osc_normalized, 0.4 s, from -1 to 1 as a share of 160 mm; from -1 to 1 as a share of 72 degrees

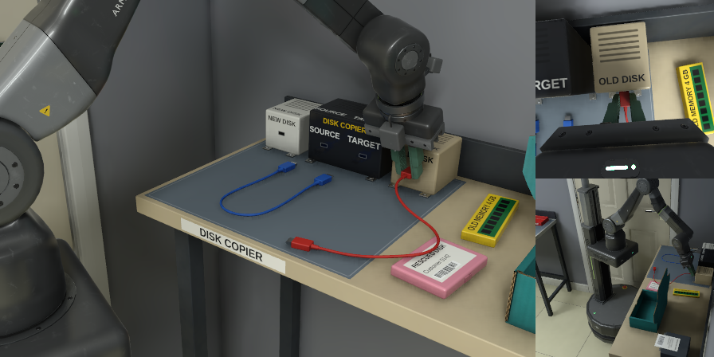R 686 -16 46, 37 13 -92, 33 -95 0, 17. Camera -4 -680 454, 49 77 -42, 85 -53 0

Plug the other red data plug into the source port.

[-0.006, -0.004, 0.011, 0.000, 0.000, 0.000, 0.49]
